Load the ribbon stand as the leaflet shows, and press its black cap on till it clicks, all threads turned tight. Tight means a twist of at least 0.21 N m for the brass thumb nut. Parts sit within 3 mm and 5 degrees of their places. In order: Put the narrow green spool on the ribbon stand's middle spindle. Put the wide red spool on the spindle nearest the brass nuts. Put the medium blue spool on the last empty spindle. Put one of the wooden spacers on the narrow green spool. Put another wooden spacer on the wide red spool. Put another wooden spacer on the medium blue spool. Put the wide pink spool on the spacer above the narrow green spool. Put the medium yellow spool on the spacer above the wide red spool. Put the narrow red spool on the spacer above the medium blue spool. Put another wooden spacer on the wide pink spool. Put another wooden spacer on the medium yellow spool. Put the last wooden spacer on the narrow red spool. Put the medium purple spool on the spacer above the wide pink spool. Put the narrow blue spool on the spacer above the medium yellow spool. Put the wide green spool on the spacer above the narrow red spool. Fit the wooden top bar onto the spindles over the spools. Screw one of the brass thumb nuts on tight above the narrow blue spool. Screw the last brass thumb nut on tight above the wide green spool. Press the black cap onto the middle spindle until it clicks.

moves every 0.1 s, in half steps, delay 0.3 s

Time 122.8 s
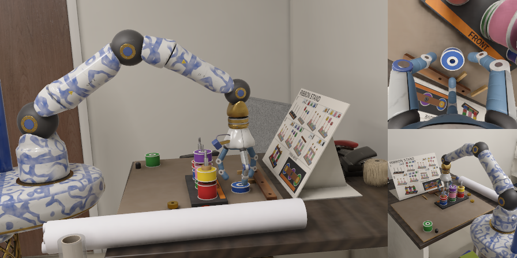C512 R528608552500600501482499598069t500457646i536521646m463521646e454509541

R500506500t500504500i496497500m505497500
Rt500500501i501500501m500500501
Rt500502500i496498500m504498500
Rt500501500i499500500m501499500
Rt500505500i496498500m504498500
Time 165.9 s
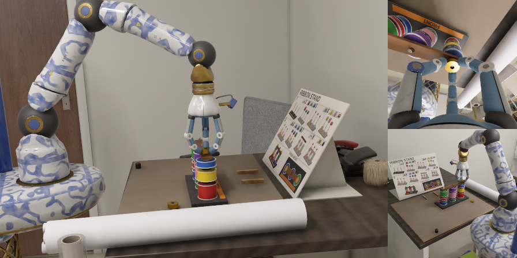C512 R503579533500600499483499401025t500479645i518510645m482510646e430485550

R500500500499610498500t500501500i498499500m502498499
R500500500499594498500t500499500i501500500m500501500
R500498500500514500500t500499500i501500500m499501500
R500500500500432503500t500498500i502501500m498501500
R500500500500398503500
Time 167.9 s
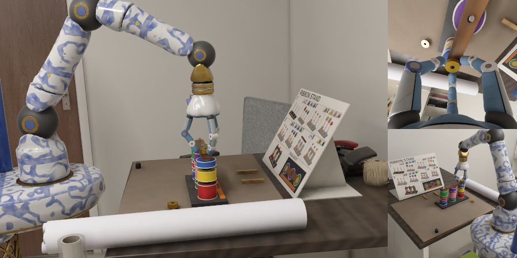C512 R503579533500600499599500511036t500475647i523513647m477513646e428484542

R500500500500392500500
R500500500500392500500t500503500i497498500m502499500
R500500500500392503500t500505500i495497500m504498500
R500500500500400503500t500505500
R500500500501438502500m504498500
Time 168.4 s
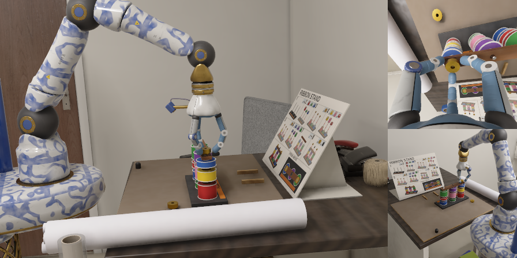C512 R503579533500600499550501587036t500474647i523513647m477513646e428484539

R500500500500478500500t500503499i495497498m503498499
Rt500506498i492495496m507496497
Rt500504498i493496496m506497497
R499498498500508500500t500504498i494497497
R500498500500548500500
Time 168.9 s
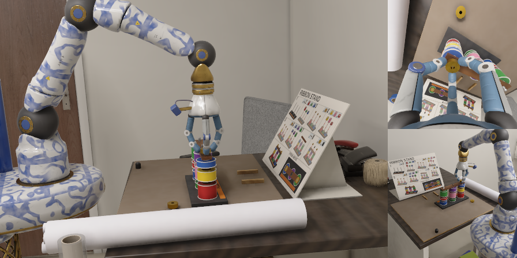C512 R503579533500600499493501600027t500479647i519511647m481511646e428485535

R500498500499588498500
R500498500499606498500i493497497m505496497
R500498500500608497500t500505498i491497496m506495497
R500498500500608497500i490496496m507494497e500498510
R500498500499608498500t500506498
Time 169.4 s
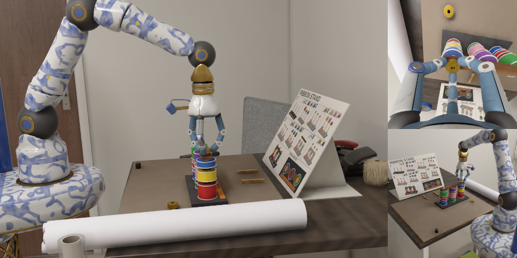C512 R503579533499600499537501593026t500480646i519510646m482512646e428485537

R500498500499610498500
R499498498499608498500i490497496
R499498498499608498500
R500498497499608498500
R500498497499608498500
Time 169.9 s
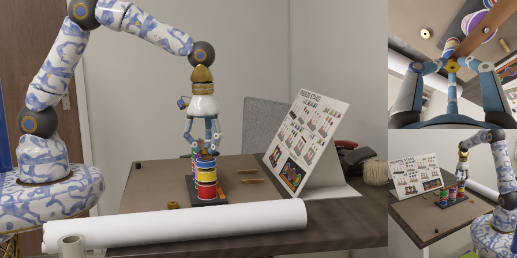C512 R503579533500600499600500503026t500480646i518510646m481511646e428484542

R499500498499610498500
R499500498499610498500
R499498498499608498500
R499498498499608498500
R499500498499608498500
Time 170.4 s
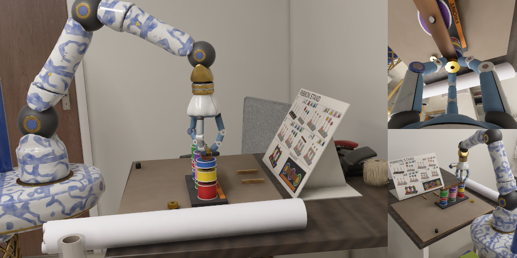C512 R503579533500600499562499421025t500480646i518510646m482510646e429485547

R499500498499608498500
R499498498499608498500
R499498498499610498500
R497500500499610498500t500505498i493498497m506497497
R497500500499608498500t500502499i498499499m502499499
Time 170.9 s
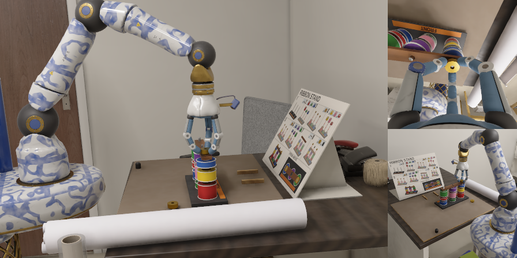C512 R503579533500600499463499407026t500479646i518510646m481510646e430485552

R497500500500592500500t500499500i501500500m499500500
R499500498498516501500t500499500i501501500m499501500
R500498500498434501500t500499500i501502500m498501500
R500498500501398502500t500498500i502502500m498501500
R499500498501390502500t500498500m498501500
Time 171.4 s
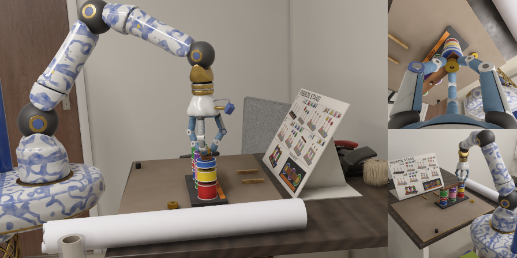C512 R503579533500600499404500471028t500478647i519509646m481511646e431486557

R500500500501390502500i502501500
R500500500501392502500t500499500
R500500500501392502500t500499500i501501500
R500500500501392502500m499501500
R500498500501392502500
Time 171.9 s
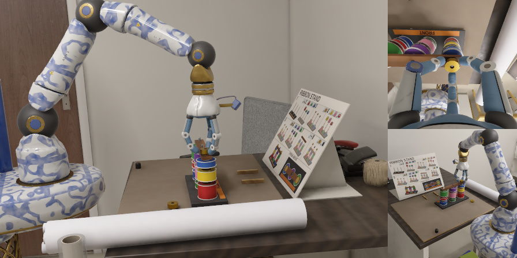C512 R503579533500600499480499402033t500475647i521512646m478512646e430485552

R500498500501392502500
R500500500501392502500
R500500500501392502500
R499500498501392502500
R499500498501392502500
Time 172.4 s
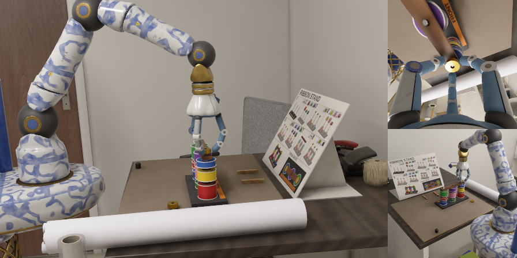C512 R503579533500600499575499433035t500474647i522512646m477513646e429485547

R500500500501392502500
R500498500501392502500
R500498500501392502500e498500474
R500500500501392502500
R500500500501392502500
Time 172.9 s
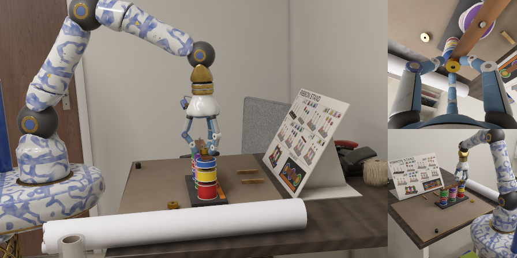C512 R503579533500600499595500531035t500474647i522512646m477513646e428484542

R501500502501390502500
R500500500501392502500
R500500500501392502500t500503500i498499500m502499500
R500500500498392501500t500505500i496498500m504498500
R500500500500400500500
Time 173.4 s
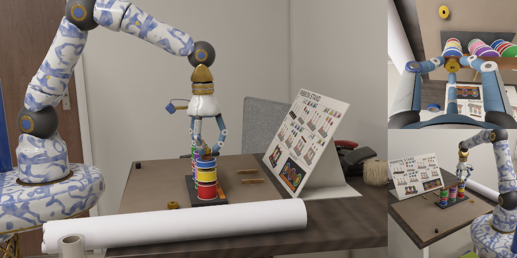C512 R503579533500600499531501595035t500474647i522512646m477513646e428485537

R500500500501438502500t500501500i499500500m501499500
Rt500504498i496498498m504498498
R500500500500498500500t500507497i492496496m508496496
Rt500504498i495497498m505498498
R500498500500508500500t500504499i495497498m506497498
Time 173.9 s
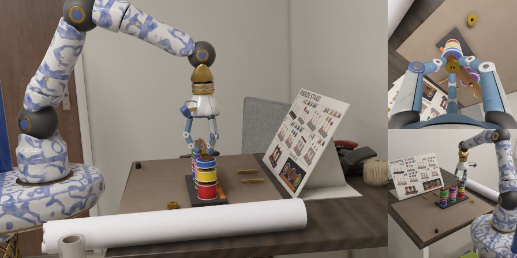C512 R503579533499600499453500588028t500479646i519511646m480511646e428485532

R500498500499546498500i495497498
R498498501499588498500i494497498
R498498501499606498500t500504498i493497497m506495497
R500500500499608498500t500506498i492497497m507495497
R500500500500608497500t500506497i491496496
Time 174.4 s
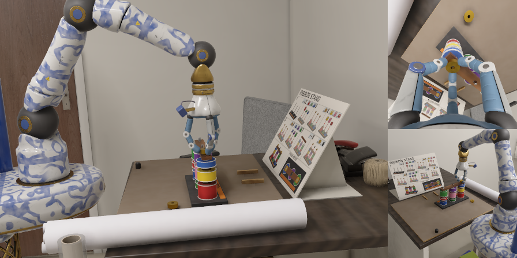C512 R503579533500600499486501599026t500480646i518510646m481511646e427485534

R500498500500610497500
R500498500499610498500
R500498500499608498500m507495497
R502498499499608498500
R502498499500608500500
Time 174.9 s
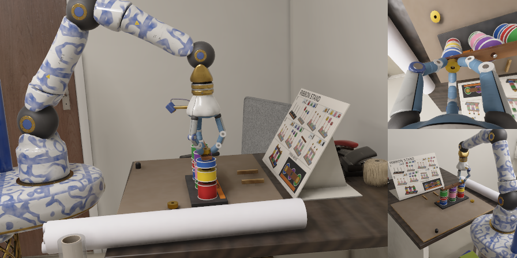C512 R503579533500600499572501569025t500480646i518510646m481511646e428484539

R499498498499608498500
R499500498499610498500
R499498498499610498500
R500498497499608498500
R499500498499608498500
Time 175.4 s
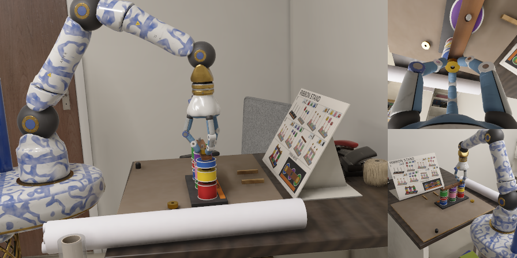C512 R503579533500600499593500463025t500480646i518510646m482511646e429484545

R499500498499608498500i491498497m506495497
R499498498499608498500
R499498498499608498500
R499500498499608498500
R499500498499610498500
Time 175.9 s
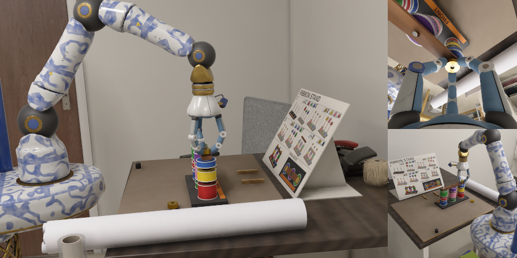C512 R503579533500600499525499403025t500480646i518509646m482510646e429485549

R497498500500608500500
R497498500500608500500t500505498i494498497m505497497
R499500498499608498500t500502499i498499499m502499499e503504515
R497500500497594500500t500499500i501500500m499500500
R497498500498516501500t500499500i501501500m499501500
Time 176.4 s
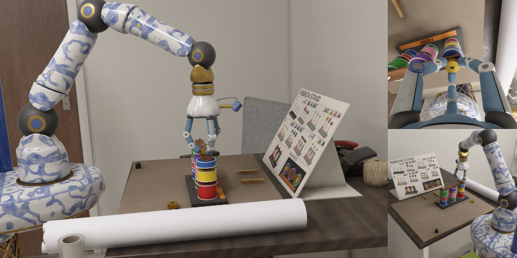C512 R503579533500600500429500430025t500480646i518510646m481509646e430486554

R500500500501434502500t500499500i502502500m498501500
R500500500501398502500t500498500i502502500m498502500
R500500500500390500500m498501500
R498500501501390502500
R500498500501392502500t500499500i501501500m499501500
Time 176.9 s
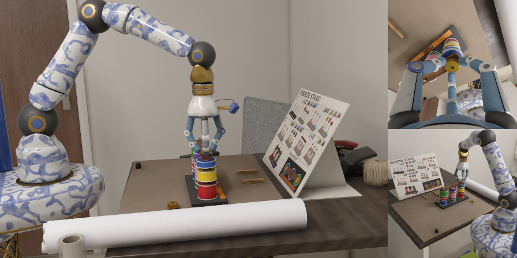C512 R503579532499600499419499441029t500477646i519511646m480511646e431486556

R502498499501392502500t500499500i501501500
R500500500501392502500t500499500
R500500500501392502500t500499500i501501500
R500500500501390502500
R500500500501390502500
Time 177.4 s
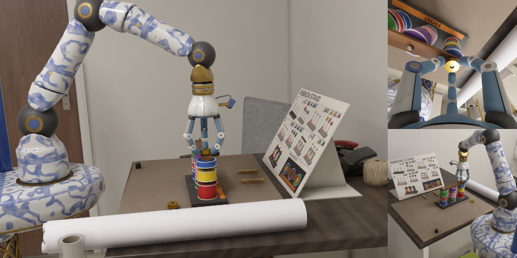C512 R503579533500600499511499401034t500475646i521512646m478512646e430485550

R500500500501392502500
R500500500501392502500
R500498500501392502500
R500498500501392502500
R500500500501392502500
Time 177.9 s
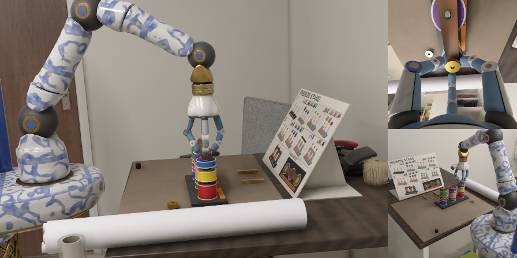C512 R503580533500600499592500460035t500474646i522513646m478512646e429484545

R500500500501392502500
R500500500501392502500
R500500500501392502500
R500500500500392503500t500502500i499499500m501500500
R500500500500392503500t500504500i497498500m503499500
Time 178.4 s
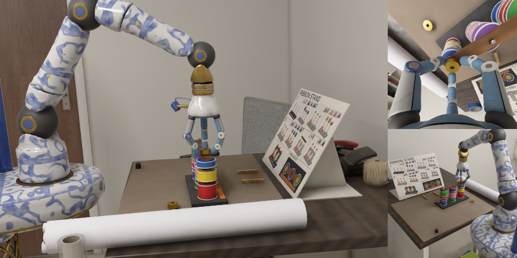C512 R503579533500600499581500559035t500474646i522513646m478512646e428484540

R500500500501400502500t500504500
R500500500500438500500t500504500i497498500m503498500
Rt500501500i499499500m501500500
R500500500500498500500t500504498i495497498m505497498
Rt500505498i494497498m506497498
